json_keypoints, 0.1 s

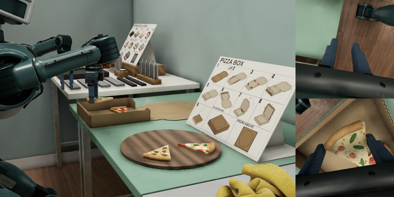R 376 73 883, -1 -1 -100, 40 92 -1, 80. L 296 257 906, 0 -17 -99, -100 -1 0, 28. Base. Camera 57 -1303 1198, 37 90 -22, 92 -38 0
{"right": {"points": [376.9, 73.6, 1003.1, 356.2, 27.3, 883.5, 395.9, 118.7, 882.7]}, "left": {"points": [296.4, 278.0, 1024.1, 272.3, 257.1, 906.0, 320.4, 257.7, 905.8]}, "base": [0.0, 0.0, 0.000]}

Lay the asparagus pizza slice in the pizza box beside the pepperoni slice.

{"right": {"points": [376.2, 88.8, 996.9, 357.2, 44.0, 876.9, 394.4, 134.3, 876.9]}, "left": {"points": [296.8, 278.0, 1024.3, 272.5, 256.9, 906.2, 320.6, 257.6, 906.0]}, "base": [-0.3, 0.1, 0.000]}
